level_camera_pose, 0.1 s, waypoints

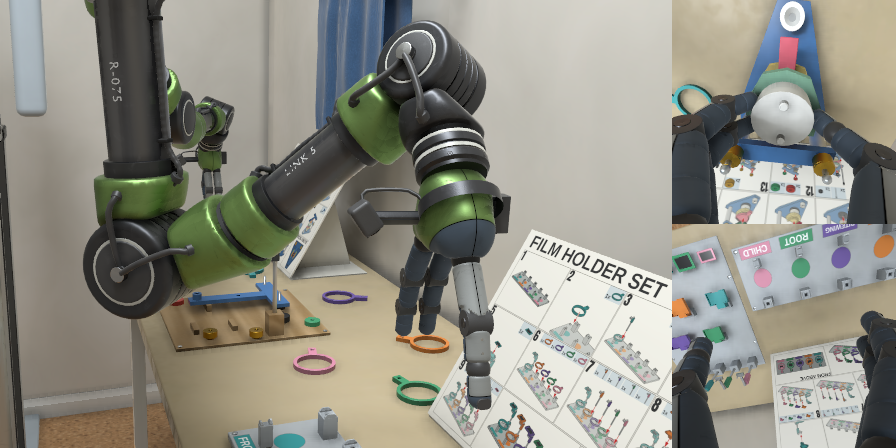R 97 233 573, -1 100 0, -22 0 98, 126, tips 0 -75 146, 12 74 147, -12 74 147. L -307 355 1790, 0 100 -4, -35 4 93, 44, tips 0 31 145, 12 -30 147, -12 -30 146. Base. Camera 481, 1 22 98, 100 -3 0
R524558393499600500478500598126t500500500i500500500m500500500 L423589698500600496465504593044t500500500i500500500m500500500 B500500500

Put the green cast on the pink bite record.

R524558393500600501478500598126 L423590697501600497464503593029t500480494i500518495m500518495 B500499500
